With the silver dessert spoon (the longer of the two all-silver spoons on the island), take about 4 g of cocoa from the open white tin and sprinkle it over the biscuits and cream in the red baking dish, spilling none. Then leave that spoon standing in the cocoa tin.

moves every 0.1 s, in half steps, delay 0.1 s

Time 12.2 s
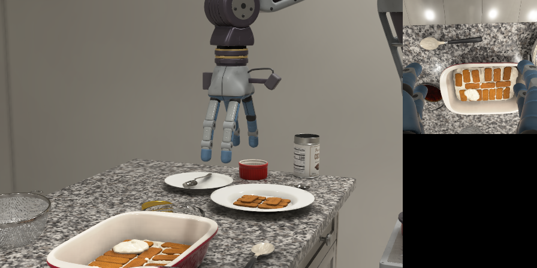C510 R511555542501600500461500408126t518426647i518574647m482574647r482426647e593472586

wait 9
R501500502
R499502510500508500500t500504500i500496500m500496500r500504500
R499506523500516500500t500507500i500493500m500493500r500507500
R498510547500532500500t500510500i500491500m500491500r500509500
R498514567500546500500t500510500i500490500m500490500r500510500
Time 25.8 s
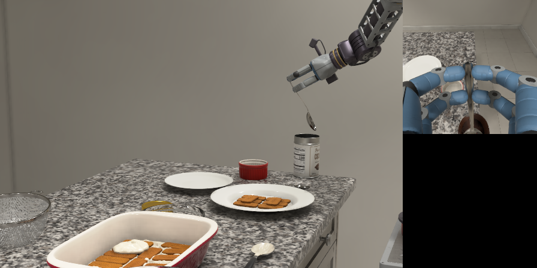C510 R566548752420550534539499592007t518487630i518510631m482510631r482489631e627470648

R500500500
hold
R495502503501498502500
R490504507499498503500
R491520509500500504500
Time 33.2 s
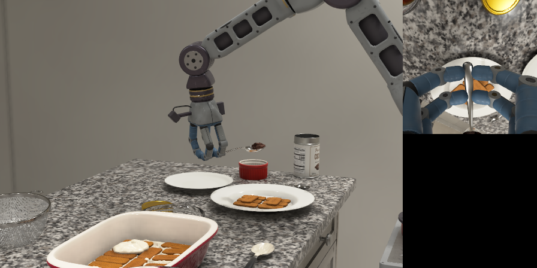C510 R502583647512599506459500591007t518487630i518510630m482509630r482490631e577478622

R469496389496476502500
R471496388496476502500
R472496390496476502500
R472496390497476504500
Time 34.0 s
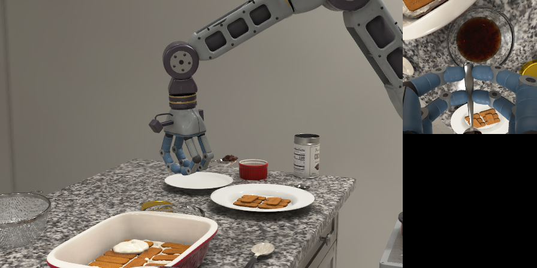C510 R489582601505600506430500571007t518487629i518510630m482510631r482490630e573480603

R476496390494474506500
R476496390494474506500
R476496390493474504500
R479498391491474505500
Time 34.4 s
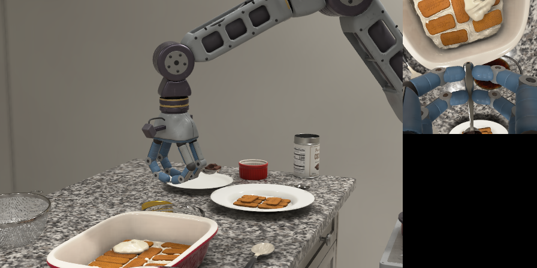C510 R484581578501600503418500557007t518487629i518511630m482510631r482490630e570483594

R480496392489474506500
R480494392489474506500
R481496394487474505500
R482496396484472504500
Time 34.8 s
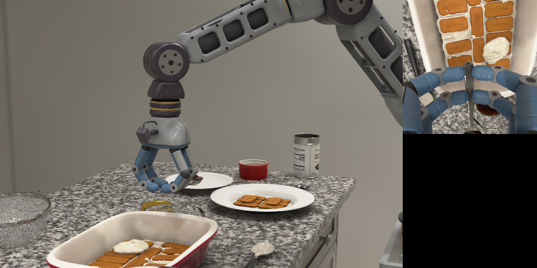C510 R479580555498600496409500541007t518488629i518511630m482510631r482490630e566488586

R481496399482472505500
R483494402478474505500
R484494416473476505500t500507496i500488494m500489493r500511493
R486494428469476506500
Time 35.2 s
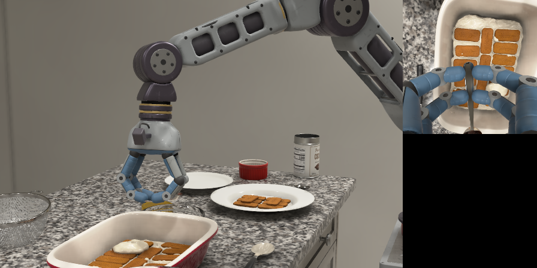C510 R475579533497599483403500523007t518488629i518511631m482510631r482490630e563493579

R487496443469480506500
R488496457472484504500
R490500473479490503500
R494500485487494500500
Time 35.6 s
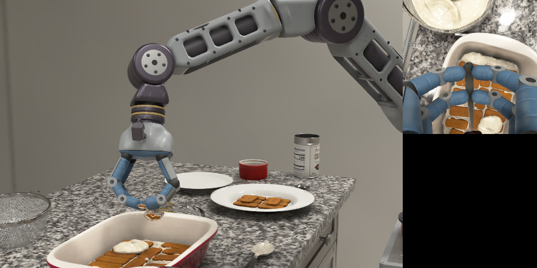C510 R472578519497592462400500507007t518488629i518511631m482510631r482490630e559496578

R499500494493496499500
hold
R500498500
hold
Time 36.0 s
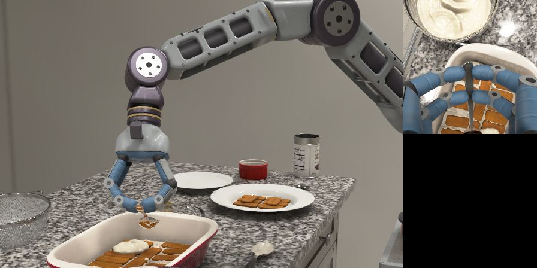C510 R472578517498590457400500505007t518488629i518511631m482510631r482490630e559497578

R500500500
hold
hold
hold
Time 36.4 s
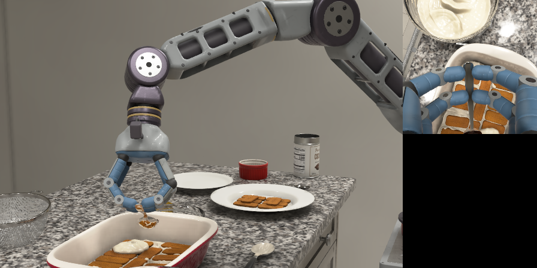C510 R472578517498590457400500505007t518488629i518511631m482510631r482490630e559497578

R501498502498500501500
R503486510489500501500
R509476513478500501500
R513478495479500500500
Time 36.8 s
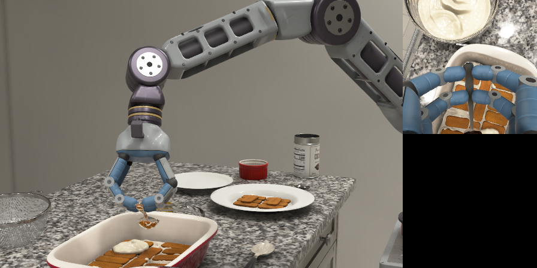C510 R472577518498589455400500505007t518488629i518511631m482510631r482490630e559496580

R519488472488500500500
R518496490496500500500t500507497i500488493m500488492
R513494516496500500500
R503494471494500501500
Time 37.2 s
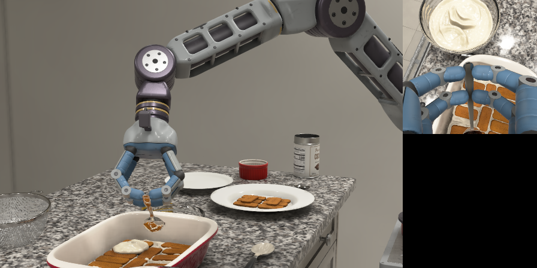C510 R475574515497584446400500505007t518487629i518511631m482510631r482490630e562492581

R495494407494500501500
R491496437496500500500
R485494501496500500500
R476492477496500500500
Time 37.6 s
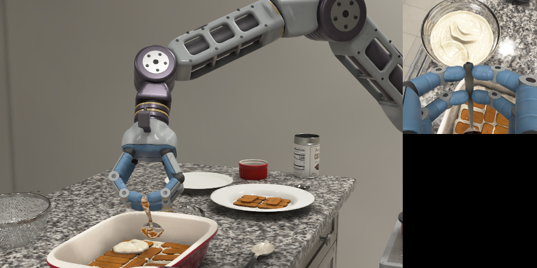C510 R475573505497582443400500505007t518488630i518511631m482510631r482490631e561495577

R470496416495500498500
R469498448496500500500
R469494522494500501500
R463490504492502502500
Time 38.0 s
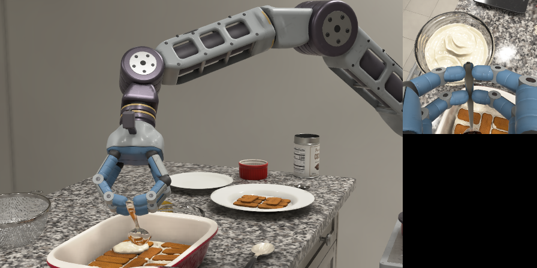C510 R469572499497580440400500505007t518488630i518511631m482510631r482490631e555502575

R462496450494500501500
R469498485496500500500
R473496560496500500500
R476490545494500501500
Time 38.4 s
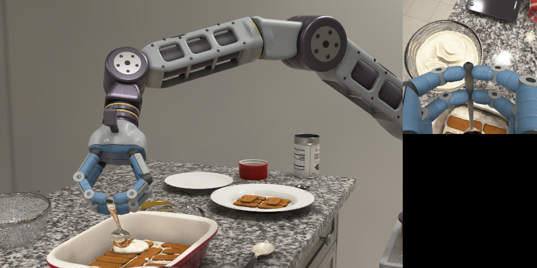C510 R462571498497577436400500505007t518488630i518511631m482510631r482490631e551508576

R480496488494500501500
R489498522496500500500
R499494594496500500500
R505492572494500501500
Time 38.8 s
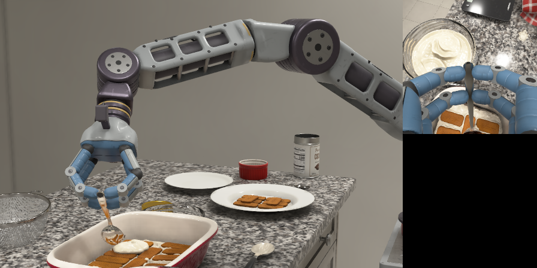C510 R458570502497575434400500505007t518488630i518511631m482510631r482490631e549509577

R512496509495500498500
R519498535496500500500
R524494599496500500500
R528492569496500500500
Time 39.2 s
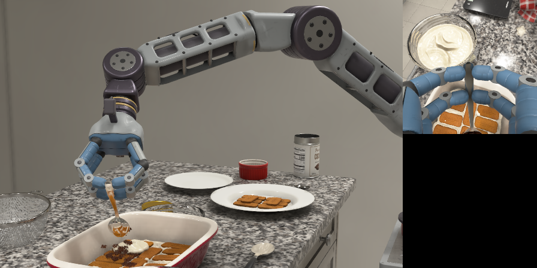C510 R461569513497572431400500505007t518488630i518511631m482510631r482490631e552502583

R530498497497500499500
R535498515497500499500
R536496571496500500500
R535492535493500499500
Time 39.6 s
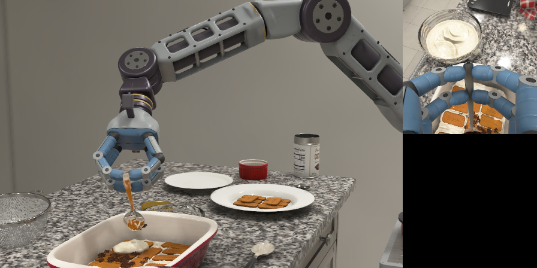C510 R467568522496570429400500505007t518488630i518511631m482510631r482490631e558495589

R531496460495498498500
R529498477496498500500
R525494534494500501500
R519492501491500500500
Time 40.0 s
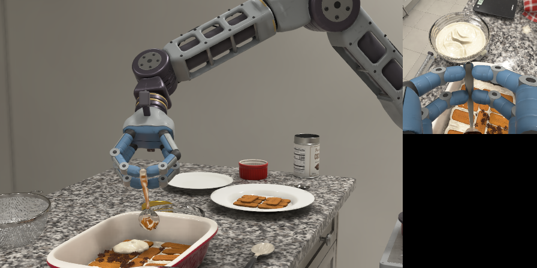C510 R474567523496567426400500505007t518488630i518511631m482510631r482490631e562490591

R509494429490498499500
R503496448493498499500
R500494509493500499500
R489490481491502500500
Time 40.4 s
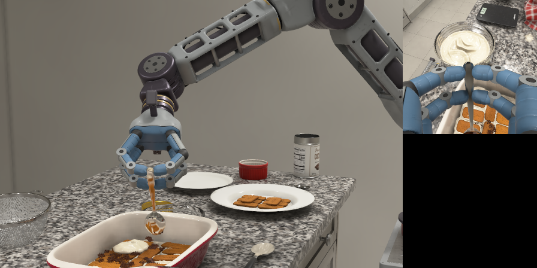C510 R476565519496562421400500504007t518488630i518511631m482510631r482490631e564489591

R480494417491500500500
R478496444491500500500
R475494513489500501500
R467490498487500500500
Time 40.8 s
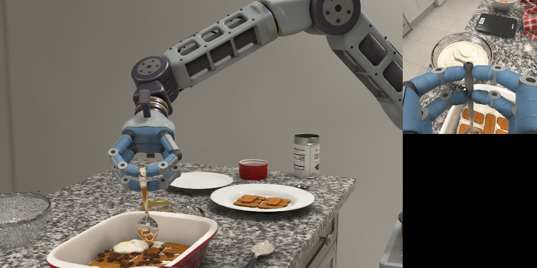C510 R473564510496557418400500504007t518488630i518511631m482510631r482490631e561492587

R463492445485500501500
R467492481482500501500
R469490560480502502500
R469490565480502502500
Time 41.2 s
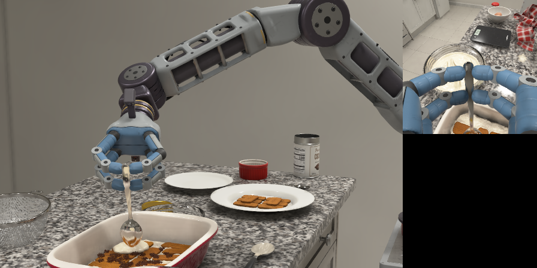C510 R466561510496547412400500505007t518488630i518511631m482510631r482490631e554498589

R475492516482500501500
R484496491
hold
hold
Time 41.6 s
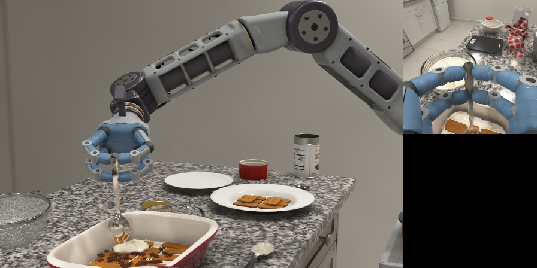C510 R461560515495538408400500505007t518488630i518511631m482510631r482490631e551501591

Rt500506497i500487492m500488491r500511494
hold
hold
hold
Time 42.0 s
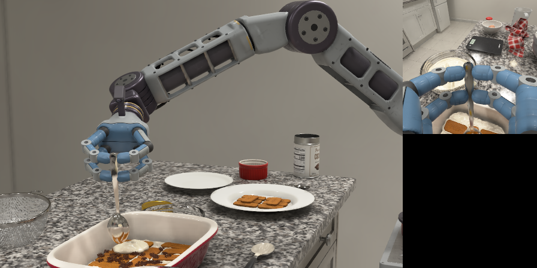C510 R461560515495538408400500505007t518487630i518510631m482510631r482490631e551501591

hold
hold
hold
R504496500509500500500
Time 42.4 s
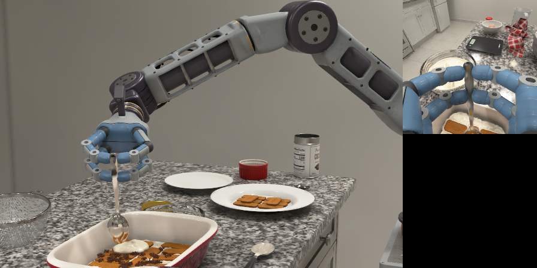C510 R461560515495538408400500505007t518487630i518510631m482510631r482490631e551501591

R511490499520500498500
R522482499536500499500
R531482506549500498500
R544482535555506497500
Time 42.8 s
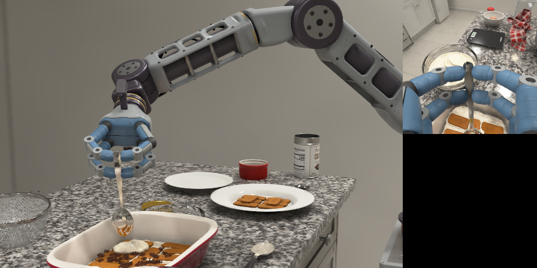C510 R464558515496554416400500505007t518487630i518510630m482510631r482490631e557495589

R552488570553512496500
R555488600539516497500
R552494613526516497500
R549496624515518499500
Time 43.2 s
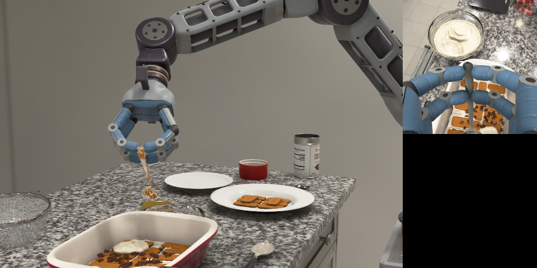C510 R474556531491577437401500513007t518487630i518510630m482509630r482490631e571482593

R548496626511518499500
R548494629508520498500
R547494627505520497500
R547494627502520499500
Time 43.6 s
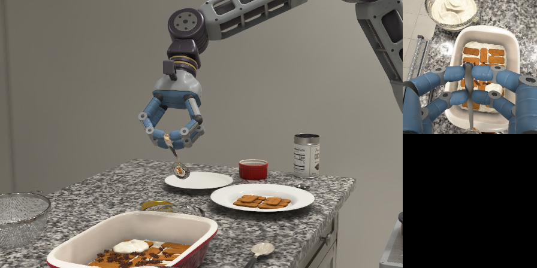C510 R483555554485581444403499525007t518487630i518510630m482509630r482490631e583474601

R545496628502518499500
R545494628502518499500
R545496628499520498500
R547496629500520500500t500504497i500492495m500493494r500507496
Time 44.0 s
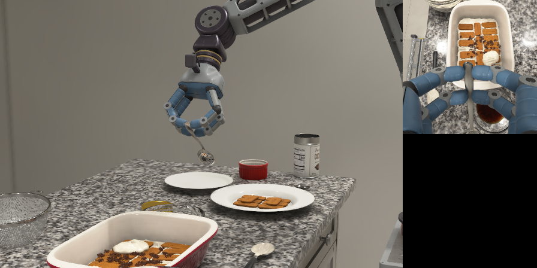C510 R492554580477581447408500538007t518487630i518510630m482509630r482490631e596468609

R546496630500518500500t500502498i500495497m500496496r500504498
R547496627500516500500
R547496627499518498500
R547496627500518500500
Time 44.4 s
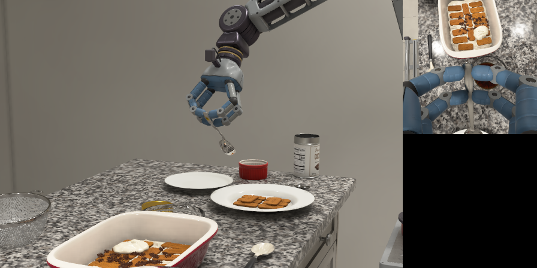C510 R504553610469580449414500552007t518486630i518510630m482510630r482490631e608465616

R547498627498516501500t500503499i500497499m500496498
R547498627498516501500
R547498627498516501500
R548498626498516501500
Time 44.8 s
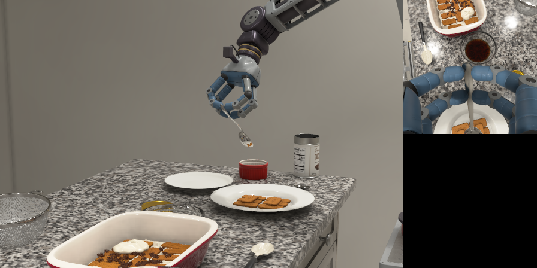C510 R514552637462579452422500562007t518487630i518510630m482510630r482490631e612465621

R548498626498516501500
R547498625498516501500
R547498625496514502500
R549500624497514504500
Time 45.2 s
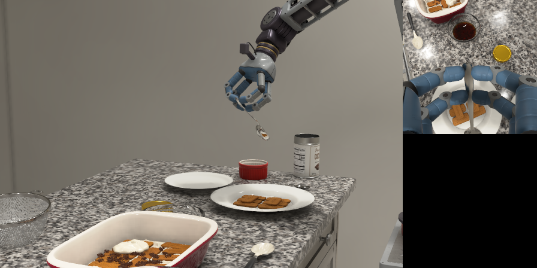C510 R524552663456578455429500571007t518487630i518510630m482510630r482490631e613466629

R550498625497514504500
R551498623497514504500
R550500621496514505500
R550498616496514505500
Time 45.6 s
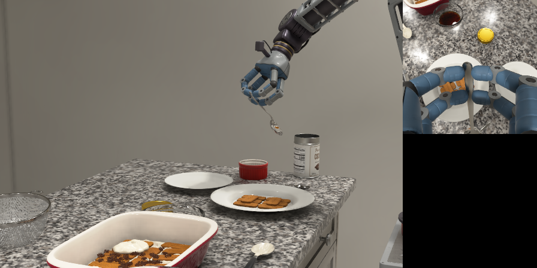C510 R533551685450575457435500576007t518487630i518510630m482510630r482490631e613468637

R550498616496514505500
R552498613495514507500
R553498610494514510500
R554496607492512514500t500503498i500497499r500505496
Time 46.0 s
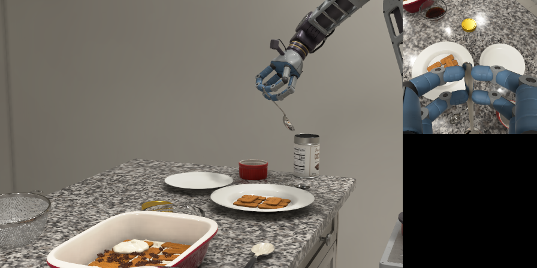C510 R544551709442571460443500582007t518487630i518510630m482510630r482490631e614473651

R555496602491512516500
R555498593488510520500
R553498580489508522500
R545502566488506520500
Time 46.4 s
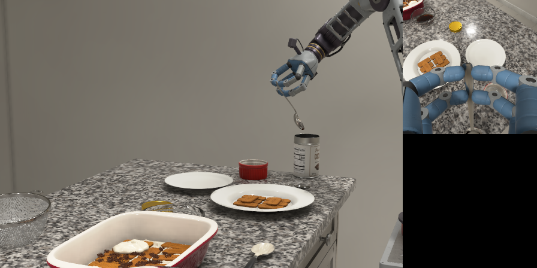C510 R556550730431561461450500587007t518487630i518510630m482510630r482490631e619481667

R536500549491506516500
R522500531494504510500
R514498517497502506500
R505500509
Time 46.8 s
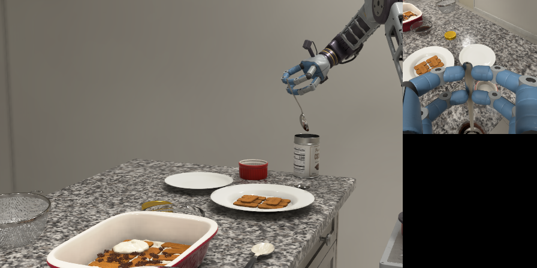C510 R564549742423550460454500589007t518487630i518510630m482510630r482490631e623489677

hold
hold
hold
hold
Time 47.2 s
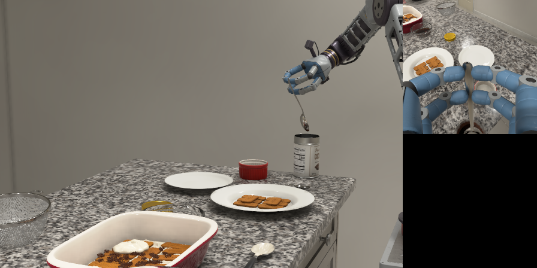C510 R564549742422549460454500589007t518487630i518510630m482510630r482490631e623489678

Ri500498500m500497499
R502502499
R504508498
R506516499499500503500
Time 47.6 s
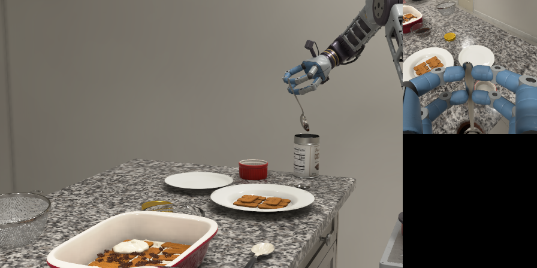C510 R564550742423549460454500589007t518487630i518510630m482510630r482490631e624489678

R512532500498502505500
R514548501497502506500
R516558500497500506500
R516560500497500506500
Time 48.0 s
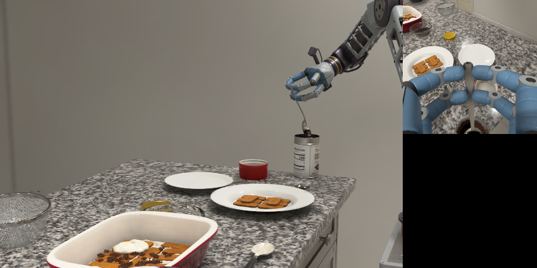C510 R566557742420545460455500589007t518487630i518510631m482510631r482490631e625492681

R516556500497500504500
R513554502497500504500
R509550504
R506548503
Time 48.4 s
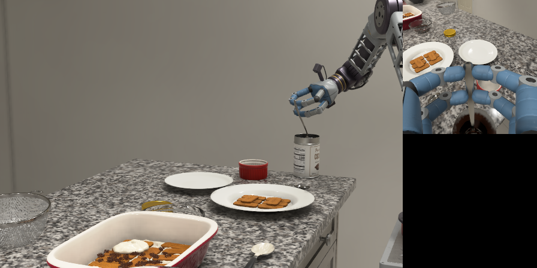C510 R569569742419541459455500589007t518487630i518511631m482510631r482490631e626497686

R505540502500500500500
R504536503i500496499m500496498
R504530503
R501526502
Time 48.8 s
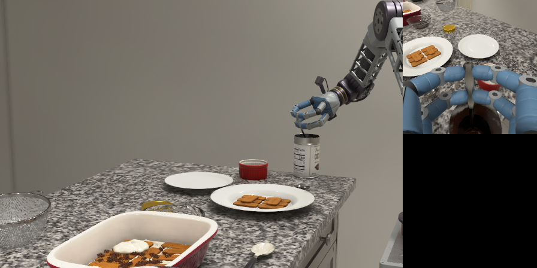C510 R570577743419541459455500589007t518487630i518510631m482510631r482490630e627500689

R502518499
R500510500
R500504500
hold
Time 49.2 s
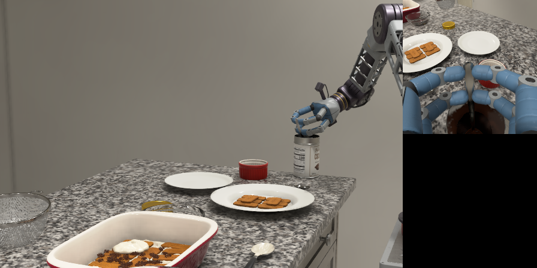C510 R571580743419541459455500589007t518487630i518510631m482510631r482490630e627501690

Ri500496497
hold
hold
Rt500502499i500497498m500497498r500503498
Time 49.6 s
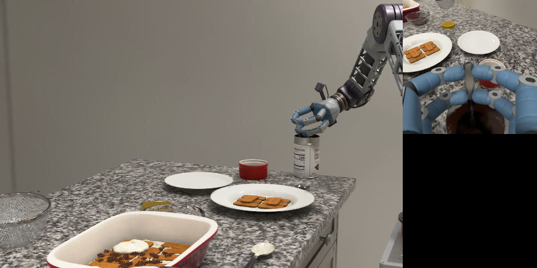C510 R571580743419541459455500589007t518487629i518510631m482510631r482490630e627501690

Rt500501500i500499500m500499500r500501500
Rt500499500i500501500m500501500r500499500
hold
Rt500498500i500501500m500501500r500499500
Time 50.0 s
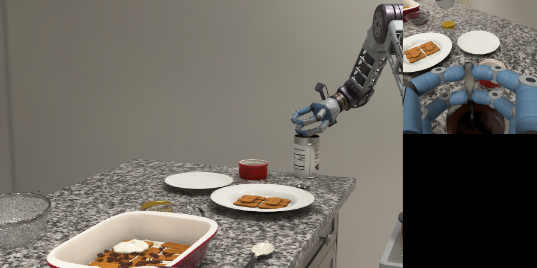C510 R571580743419541459455500589007t518487630i518511631m482510631r482489630e627501690

Rt500498500i500502500m500502500r500498500
Rt500497500i500504500m500504500r500496500
Rt500494501i500508500m500508500r500492500
Rt500491501i500510500m500510500r500490500
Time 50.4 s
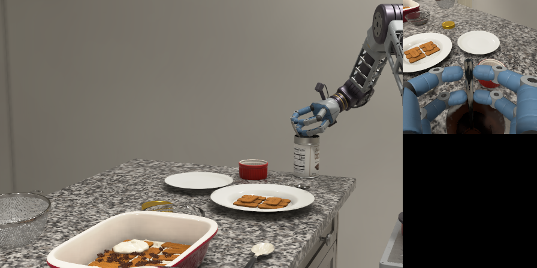C510 R571580743419541459455500589012t518485630i518513631m482513631r482487630e627501690

Ri500509500m500509500r500491500
hold
Rt500499500
hold
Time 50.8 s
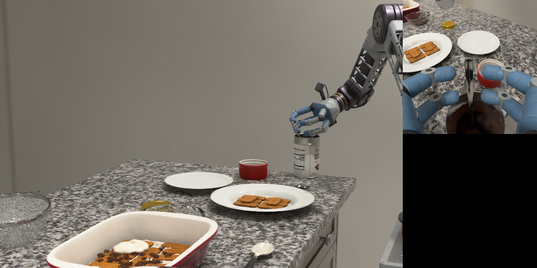C510 R571580743419541459455500589031t518476631i518523631m482523631r482477630e627501690

hold
hold
R504496503
R509490504
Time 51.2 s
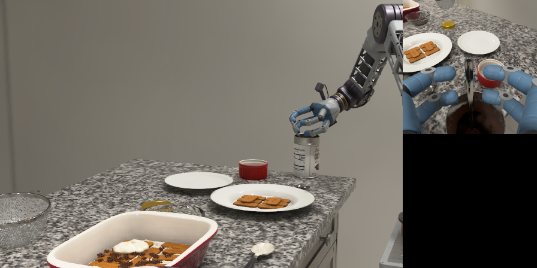C510 R571580743419541459455500589032t518476631i518524631m482524631r482476630e627501690

R515482508
R519474510
R522464511502500499500
R522458511503500496500
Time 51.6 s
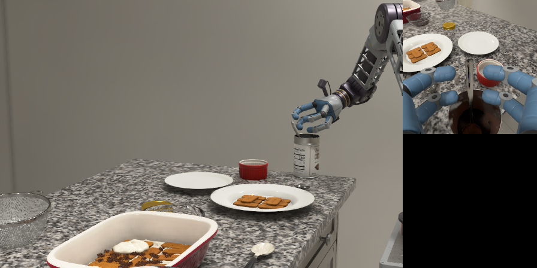C510 R574576745419541459455500589032t518476631i518524631m482524631r482476630e629500689

R522452511503500494500
R523450513504500491500
R523440513505500488500
R525438512505500488500
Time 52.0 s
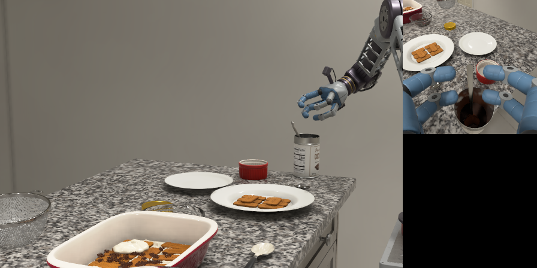C510 R579566747421547460455500589032t518476631i518524631m482524631r482476630e630496685

R525438512506500490500
R523444513506500490500
R514456508504500491500
R509472504
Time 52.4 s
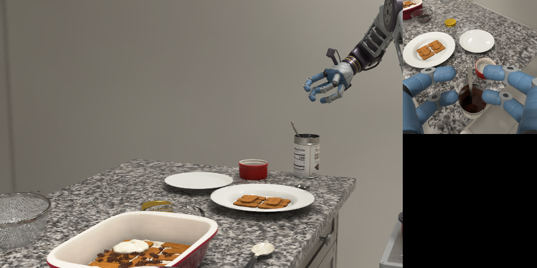C510 R583555749425553462455500589032t518476631i518524631m482524631r482476630e631493682

R504488503501500497500
hold
hold
hold
